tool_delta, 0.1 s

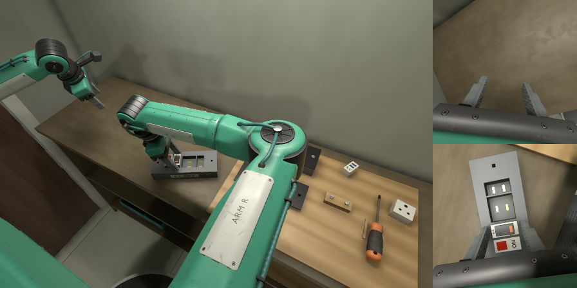R -156 582 445, 32 95 0, 0 -1 -100, 56. L -440 489 653, 7 94 34, 43 28 -86, 61. Base. Camera 635, -3 76 65, 100 4 0

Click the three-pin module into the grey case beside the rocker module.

R501500500500499500500 L500500501
